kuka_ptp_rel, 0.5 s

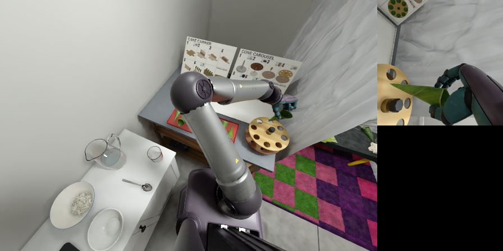R joints -48 46 -81 112 -12 26 32, 449 -246 262, -31 -51 -80, 68 -71 18, 34, tips 16 22 124, 24 70 125, 6 72 125, -10 42 56, -22 42 51. Torso joints 709. Base. Head 8 58. Camera 10 164 760, 52 7 -85, 14 -99 0

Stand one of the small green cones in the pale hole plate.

PTP_REL {A1 10.21, A2 1.22, A3 3.21, A4 3.52, A5 -8.46, A6 -12.58, A7 -11.04}
GRIP(19.3)
